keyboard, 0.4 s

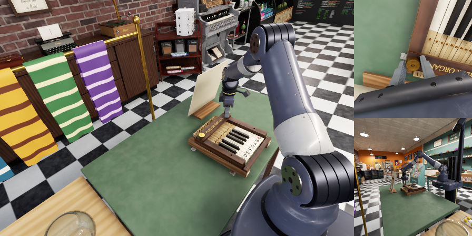R 227 613 808, 0 100 0, -19 0 -98, 35. Base. Camera 712, -4 61 79, 100 6 0

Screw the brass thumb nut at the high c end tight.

> r1 q52
